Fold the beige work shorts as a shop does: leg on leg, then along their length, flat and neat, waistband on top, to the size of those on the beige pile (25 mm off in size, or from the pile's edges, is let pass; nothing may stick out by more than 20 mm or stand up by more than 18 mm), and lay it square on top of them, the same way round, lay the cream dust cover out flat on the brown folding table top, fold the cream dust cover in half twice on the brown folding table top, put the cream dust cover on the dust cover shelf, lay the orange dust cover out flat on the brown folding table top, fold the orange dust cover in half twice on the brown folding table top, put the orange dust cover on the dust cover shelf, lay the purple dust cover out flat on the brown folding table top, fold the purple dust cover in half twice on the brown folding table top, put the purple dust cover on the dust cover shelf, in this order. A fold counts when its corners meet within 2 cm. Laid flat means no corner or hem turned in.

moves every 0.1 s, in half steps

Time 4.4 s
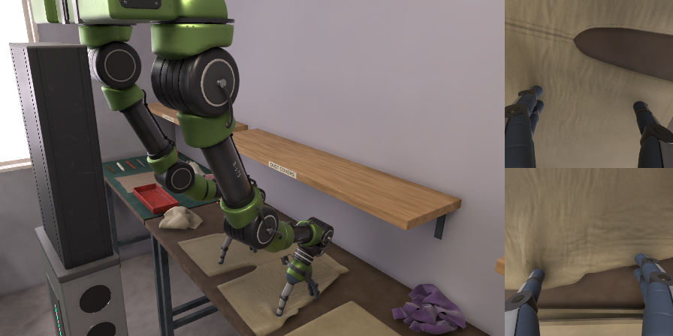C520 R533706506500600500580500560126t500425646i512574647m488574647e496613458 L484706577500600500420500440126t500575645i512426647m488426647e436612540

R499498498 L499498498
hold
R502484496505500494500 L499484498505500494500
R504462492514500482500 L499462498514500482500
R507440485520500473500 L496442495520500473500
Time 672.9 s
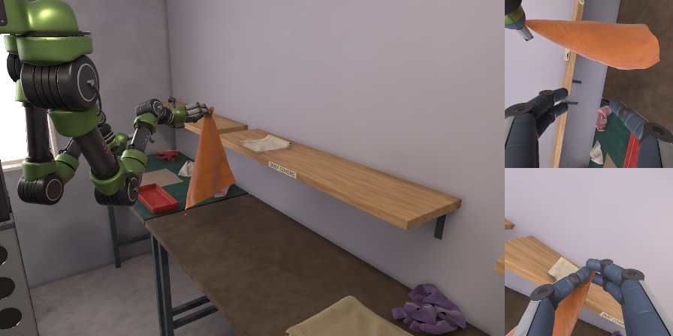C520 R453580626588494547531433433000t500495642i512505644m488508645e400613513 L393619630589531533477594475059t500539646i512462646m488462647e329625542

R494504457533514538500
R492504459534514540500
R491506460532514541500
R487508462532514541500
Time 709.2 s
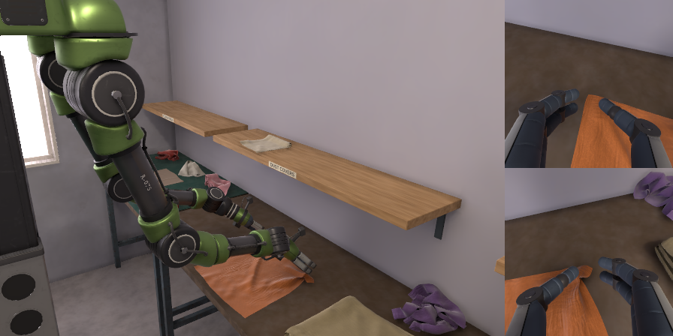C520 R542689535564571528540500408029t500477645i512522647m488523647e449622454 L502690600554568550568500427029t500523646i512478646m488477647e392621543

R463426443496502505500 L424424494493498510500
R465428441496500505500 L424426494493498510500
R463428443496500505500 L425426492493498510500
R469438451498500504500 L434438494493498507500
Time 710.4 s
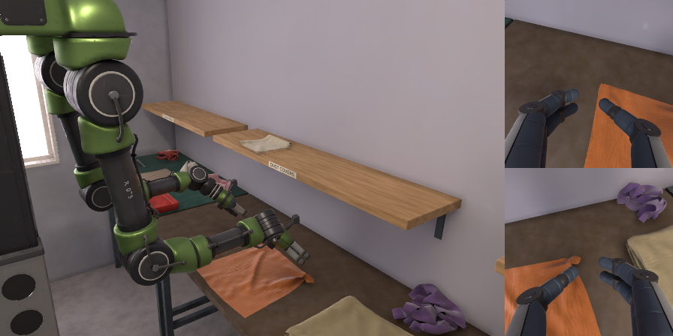C520 R535674523562574527540500408029t500477645i512522647m488523647e437626443 L486674599549574546569500427029t500523646i512478646m488477647e377625536

B525506500
B537509500
B544510499
B545509499
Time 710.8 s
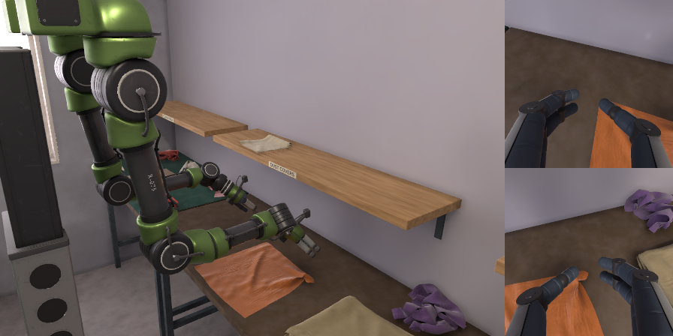C520 R547674535562574526539500408029t500477645i512522647m488523647e447626453 L498675611549574546568500427029t500523646i512478646m488477647e387625546

B540508500
B530507500
B517504500
hold
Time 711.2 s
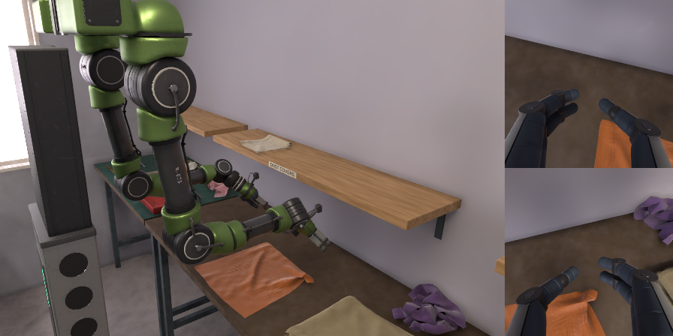C520 R555674544562574526539500408029t500477645i512522647m488523647e456626462 L506675620549575545568500427029t500523646i512478646m488477647e396625556

hold
hold
hold
hold
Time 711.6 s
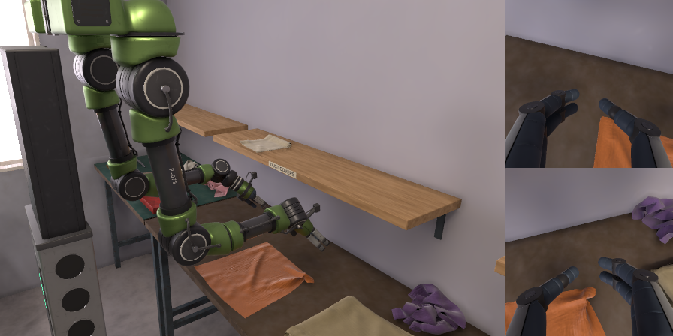C520 R554674542562574527539500408029t500477645i512522647m488523647e456626462 L505674618549574546568500427029t500523646i512478646m488477647e396625556

hold
hold
hold
hold
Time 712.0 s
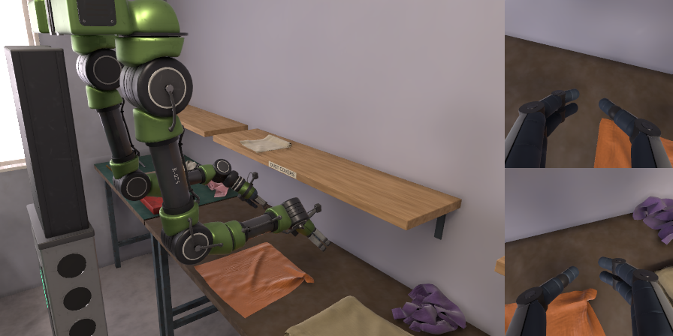C520 R555674543562574526539500408029t500477645i512522647m488523647e456626463 L506675619549575546568500427029t500523646i512478646m488477647e396625556

hold
hold
hold
hold
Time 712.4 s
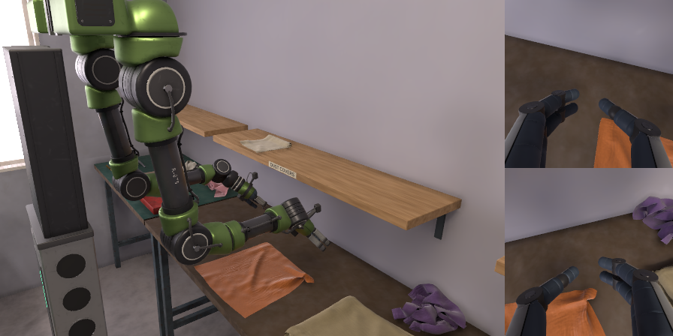C520 R555674543562574526539500408029t500477645i512522647m488523647e456626463 L506675619549575546568500427029t500523646i512478646m488477647e396625556

R493518497500500503500t500504500i500496500m500496500 L504504465496504505500t500504500i500496500m500497499
R486536498498498504500t500505500i500495500m500495500 L507508428493508510500t500513500i500488500m500488499
R482554496497498507500i500495500m500495500 L513512399488510514500t500513500i500487500m500488500
R482560496496498508500t500505500i500495500m500495500 L517514387487512517500
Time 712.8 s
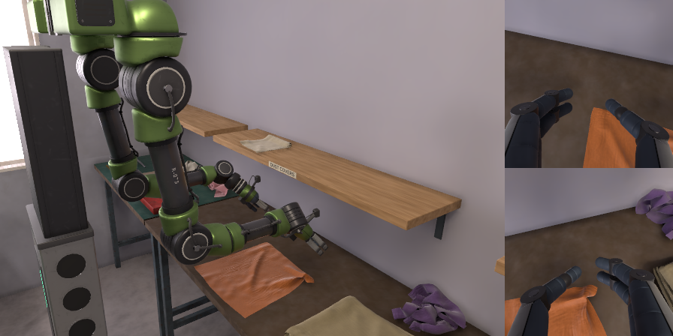C520 R553680543560576526540500408020t500481645i512517647m488518647e456626463 L507676609546579541566500425050t500535646i512467647m488467647e396626554

R485562496497498510500t500505500i500495500m500495500 L519514383487512517500
R483562497496498508500t500505500i500495500m500495500 L519516380487514517500m500498500
R483564497496498508500t500505500i500495500m500495500 L518516381486512518500
R482562499496498508500t500502499i500498499m500498499 L516516382485512516500
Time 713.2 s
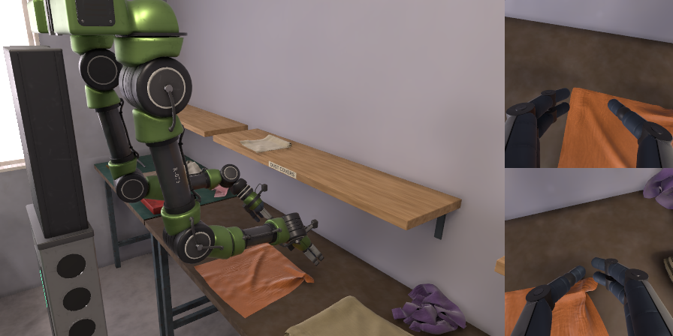C520 R550690542556579525541500409008t500487645i512512647m488512647e457625464 L510679590541585532561501420055t500537646i512465646m488465647e396626553

R482562499497498510500t500510496i500492497m500492497 L515516385485512516500
R483560500497498510500t500503499i500497499m500497499 L515516391486512515500
R487554499t500509497i500493498m500493498 L510512419489510513500
R493544500t500512494i500490496m500490496
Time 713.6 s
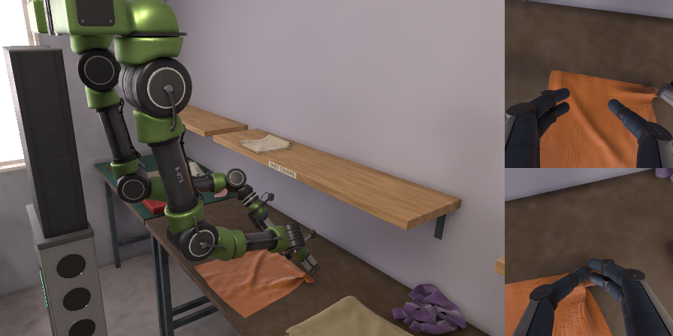C520 R548700542552582524542500409000t500495642i512506645m488506645e460625465 L512682574536590524556500417055t500537646i512464646m488465647e399625552

R497536500t500499501i500500501m500501501
R498532501t500493504i500505503m500505503
R498530501 L499498498
R501528502i500504501m500503501
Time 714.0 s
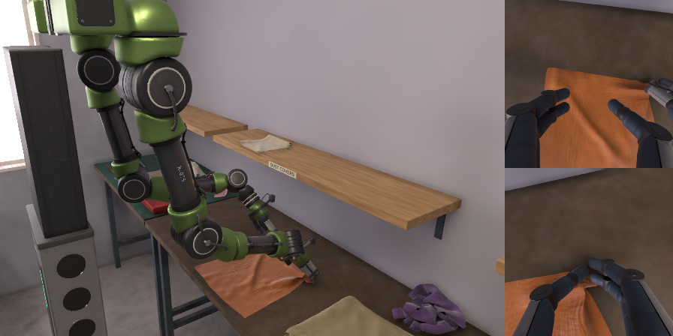C520 R548705543552582524542500409002t500490645i512509647m488509647e462624467 L513682573535591523555500416055t500537646i512464646m488465647e400625552

R507520503
R515512504t500499500
R520504503
R521502505
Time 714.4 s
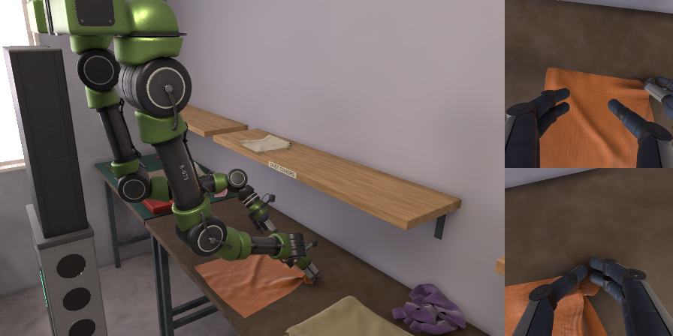C520 R550707543552582524542500409003t500489646i512510647m488508645e465624469 L513682573535591523555500416055t500537646i512464646m488465647e400625552

R524500505
R525500507m500503502
R525500507
R522498506m500504502
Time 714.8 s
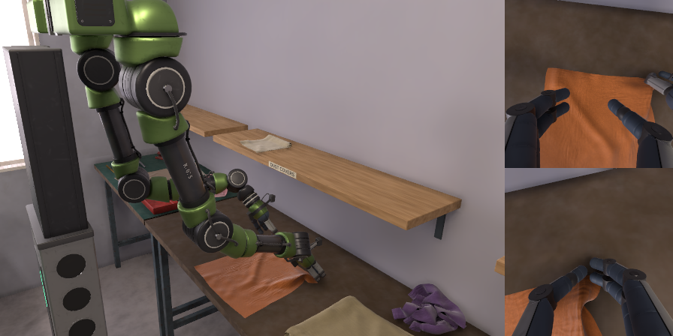C520 R554707545552582524542500409003t500489646i512510647m488508646e468622471 L513682573535591523555500416055t500537646i512464646m488465647e400625552

R514484502m500504502
R507468500m500505502
R500454497m500503501
R495446494m500499500
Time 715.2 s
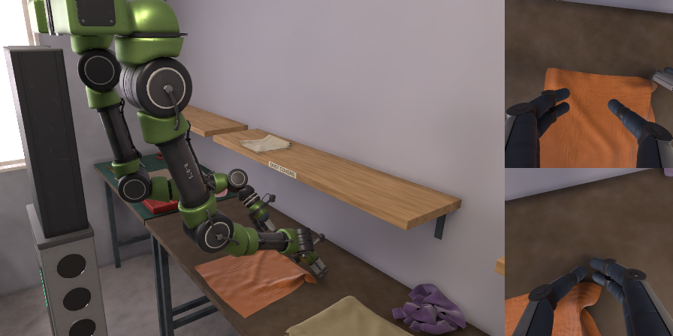C520 R556702545552582524542500409005t500489646i512510647m488512647e469622471 L513682573535591523555500416055t500537646i512464646m488465647e400625552

R494444492m500498499
R495446494
R496460495
hold
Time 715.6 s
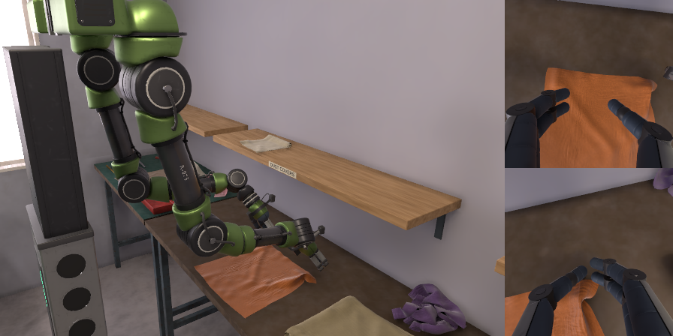C520 R555695544552582524542500409004t500489646i512510647m488510647e465624468 L513682573535591523555500416055t500537646i512464646m488465647e400625552

hold
hold
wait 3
R498500501
hold
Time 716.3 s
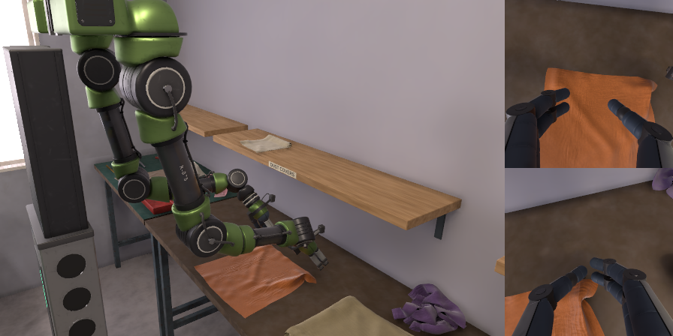C520 R555695544552582524542500409004t500489646i512510647m488510646e465624468 L513682573535591523555500416055t500537646i512464646m488465647e400625552

hold
R498498501
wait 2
R494502499500490500500 L501508464494504499500t500495500i500505500m500505500
R490506500500478500500 L507520431489508498500
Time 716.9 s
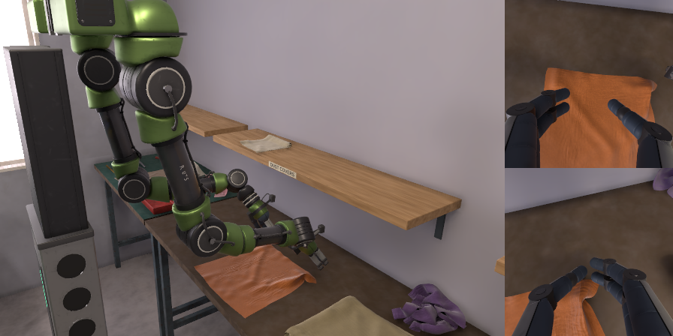C520 R555695544552582525543500410004t500489646i512510647m488510646e465624468 L513682572535591522555500416054t500536646i512465646m488465647e400625552

R488508497500468500500 L510528401483512497500t500495500i500505500m500505500
R486508498500464500500 L512532390480514497500t500495500i500505500m500505500
R485508496500464500500 L512534387479514498500t500495500i500505500m500505500
R483510497500464500500 L512534387478514496500t500495500i500505500m500505500
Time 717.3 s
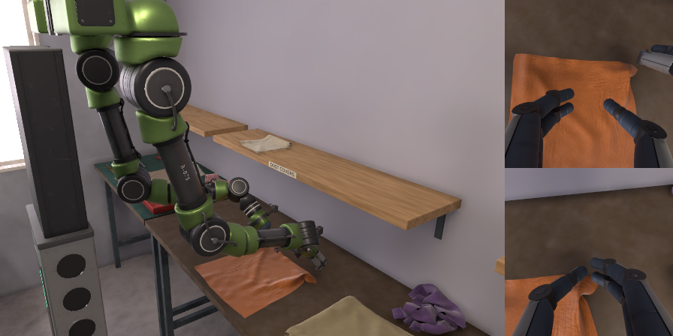C520 R553696544547582533558500418004t500489646i512510647m488510646e467623468 L515687556537592512549491413041t500529646i512471647m488472647e401625550

R483510497500464500500 L511534389478512496500t500495500i500505500m500505500
R484508499500464500500 L511532389478514496500t500495500i500505500m500505500
R486508498500464500500 L512532387479514498500t500495500i500505500m500505500
R483510497500464500500 L512532387480514497500t500495500i500505500m500505500
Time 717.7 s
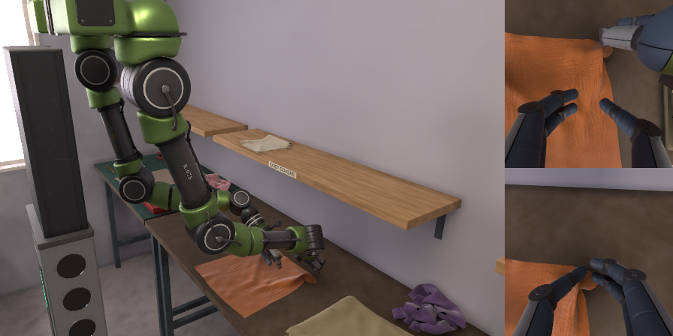C520 R551698544540582542573500431004t500489646i512510647m488510646e470622469 L517692538539592498542480412029t500523646i512477646m488477647e404625549

R486510498500464500500 L512534387479514498500t500495500i500505500m500505500
R486510498500466500500 L511534393480512497500t500495500i500505500m500505500
R489516498500474500500 L508534423485510496500t500495500i500505500m500505500
R493522500 L502536454t500495500i500505500m500505500
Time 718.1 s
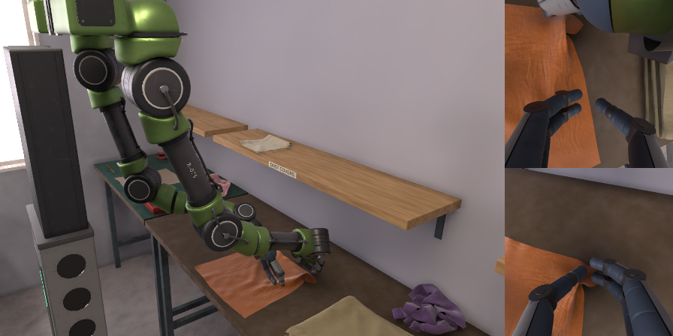C520 R549700544531582548584500446004t500489646i512510647m488510646e475621471 L519698521539591486536471411017t500517646i512483647m488483647e409623547

R494528499 L500536483494502499500t500495500i500505500m500505500
R496528501 L496536495t500495500i500505500m500505500
R497530500 L497534500t500497499i500502499m500502499
R497530500 L498534501t500490496i500507497m500508497
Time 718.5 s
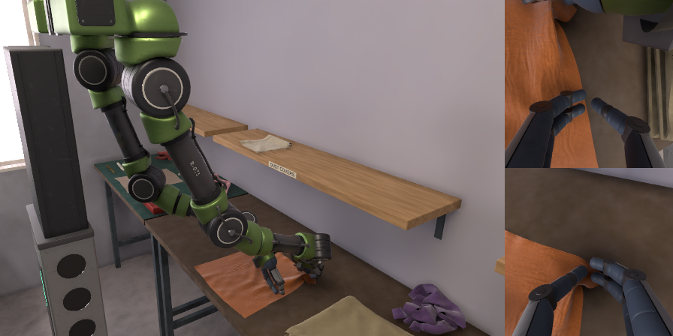C520 R548705544530582549586500448004t500489646i512510647m488510646e478619472 L519704519539591484535469412006t500512645i512488646m488488647e412622547

R503522500 L498524501t500497499i500502499m500503499
R511512502 L498514501t500493497i500505498m500506498
R515506504 Lt500491495i500508497m500508497
R516504505m500503502 Lt500505502i500499502m500498502
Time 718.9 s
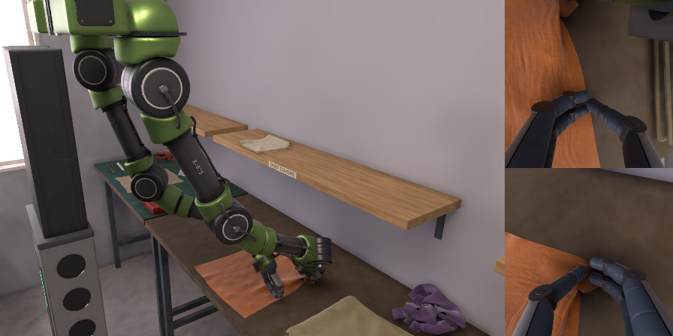C520 R550707544530582549586500448002t500489646i512510647m488506644e481618473 L519707519539590484535469412000t500504642i512494644m488494644e415622547

R519502506m500505503
R519502506m500507504
R519500506m500509505 Li500498501m500496501
R519500506m500510505
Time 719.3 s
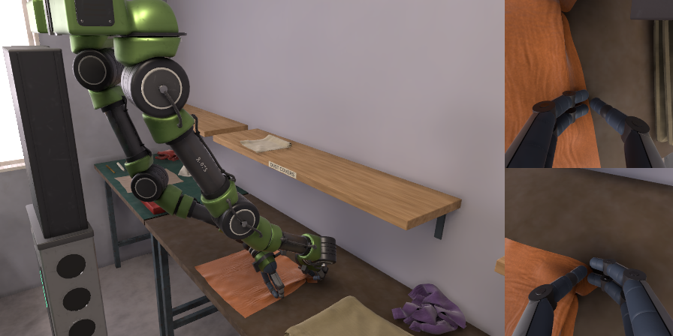C520 R553707545530582549586500448002t500489646i512510647m488504644e486615475 L519707519539590484535469412002t500511645i512491647m488493646e415622547

R521500505m500511505 Lm500495501
R521502505m500512505
R521502505m500513505 Lm500495502
R518502504m500513505
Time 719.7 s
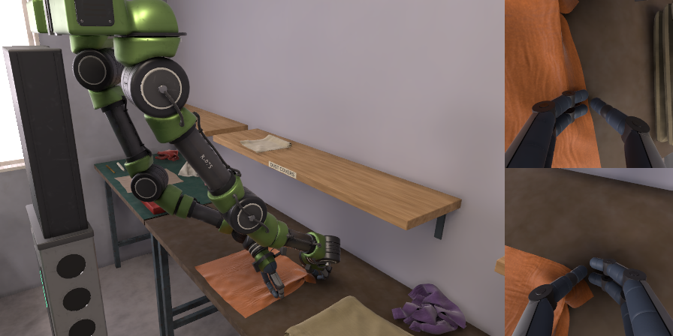C520 R556707546530582549586500448002t500489646i512510647m488506645e491612478 L519707519539590484535469412003t500511645i512491647m488492646e415622547

R512502503m500514505 Lm500495502
Rm500514505
Rm500515505 Lm500494502
Lm500494503
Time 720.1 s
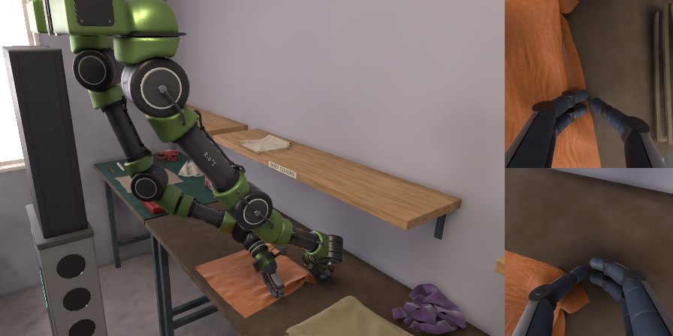C520 R558707546530582549586500448003t500489646i512510647m488508646e494610479 L519707519539590484535469412003t500511645i512491647m488492646e415622547

Rm500515505
Lm500493503
R499500498t500496500i500504500m500519505 L498496501
R502484496t500487500i500512500m500529503 L495472504
R503470490500498500500i500512500m500531502 L494448509502500499500
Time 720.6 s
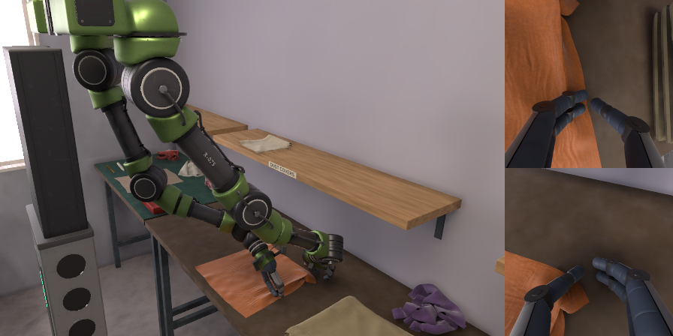C520 R558706546530582549585500448023t500482646i512517647m488525649e493610479 L519705519539591484535469412006t500511645i512490647m488487648e414622547

R503468488500488493500m500525500 L492444516504498499500m500497501
R499476486498478484500m500500498 L489458523506496501500m500503499
R495486486498468477500m500487498 L489474525507496500500m500504498
R492494486497464472500m500485498 L487484527508494501500m500504498
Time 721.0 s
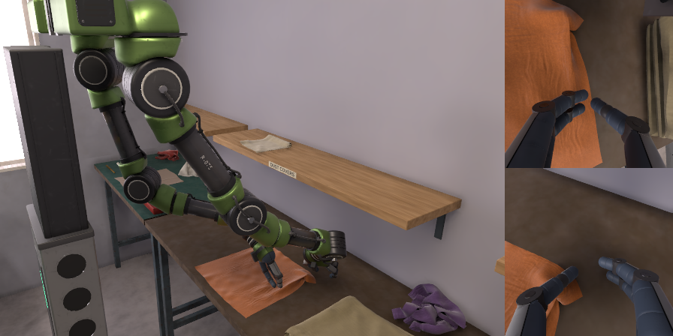C520 R559703544531580552591492459034t500476646i512523647m488530647e490613476 L518699522539591487537472411005t500511645i512490647m488488647e408624547

R495496486497462472500m500490499 L490488527508494501500
R495498486497462472500 L490488527508494501500
R496496488497462472500 L490490527508494501500
R493498487497462472500 L490488527510494500500
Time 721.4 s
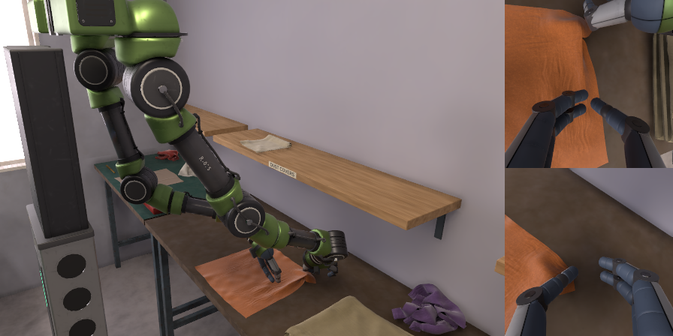C520 R558702542531576558595478478030t500476646i512523647m488523647e489614475 L517697527539592493540476412004t500511645i512490647m488490646e405624547

R493496487497462472500 L490488527510494500500
R495496486497462472500 L488488528510494500500
R495498486497462472500 L490490530508494501500
R495498486497462472500 L490490530508494501500
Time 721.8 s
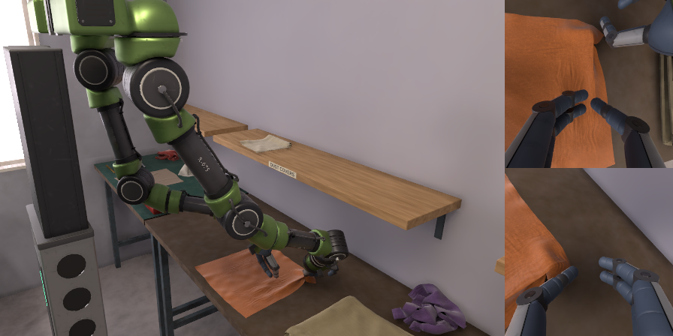C520 R558702540530572563593463498030t500476646i512523647m488523647e487615474 L515696532539592499543481412004t500511645i512490647m488490646e402625548

R495498486496462474500 L491490529508494501500
R495496486496462474500 L490490527510494500500
R495496486497462472500 L488490528510494500500
R495496486497462472500 L488490528510494500500
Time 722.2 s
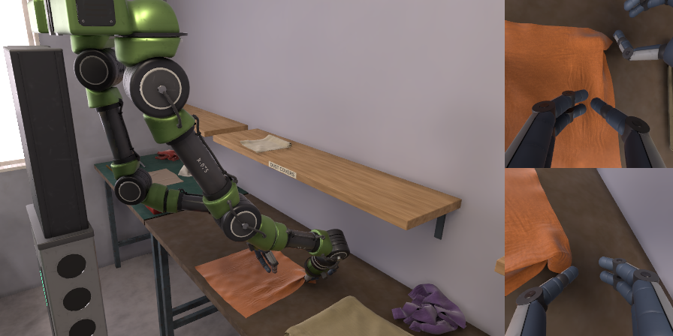C520 R557702538526569568585450518030t500476646i512523647m488523647e486615473 L514694536538592504546485412004t500511645i512490647m488490646e400625548

R495498486497462472500 L488490528508494501500
R495498486497462472500 L491488529508494501500
R495498486497462472500 L490490527508494501500
R496496488497462472500 L491490529510494500500
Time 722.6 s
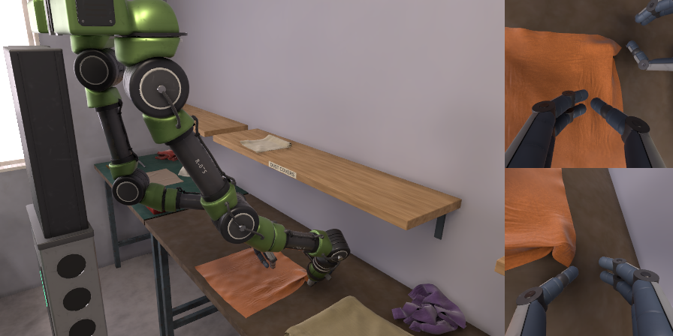C520 R557702536522566572571439535030t500476646i512523647m488523647e485616472 L513693541538592510549489413004t500511645i512490647m488490646e398625548

R496496488497462472500 L490490527508494501500
R498496487497462472500 L488490528508494501500
R497496485497462472500 L490488527508494501500
R495498486497462472500 L490488527510494500500
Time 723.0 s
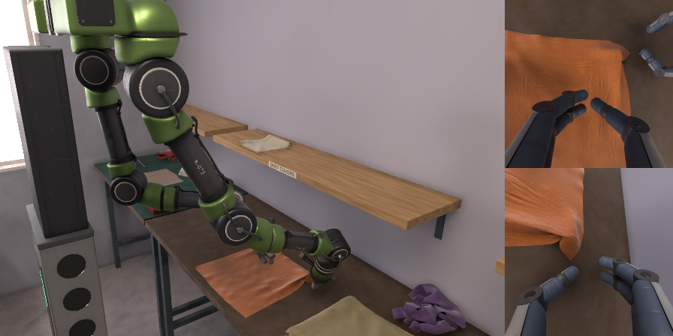C520 R556701534516564575552430549030t500476646i512523647m488523647e484617471 L511691545536592515551494414004t500511645i512490647m488490646e397626548

R495498486497462472500 L490488527510494500500
R496498488497462472500 L490488527510494500500
R496496488497462472500 L488490528508494501500
R496496488497464475500 L490490527508496501500
